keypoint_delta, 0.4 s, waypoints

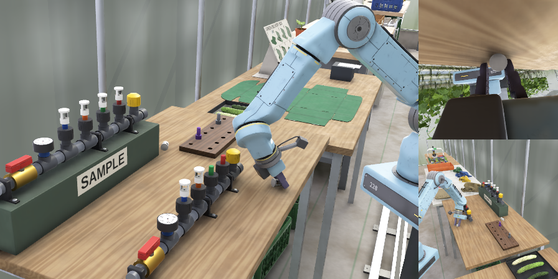R 222 554 1095, 52 83 21, -37 0 93, 25. Base. Camera 571, 2 37 93, 100 -5 0

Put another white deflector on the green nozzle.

R500500500491500524510500477 B500500500
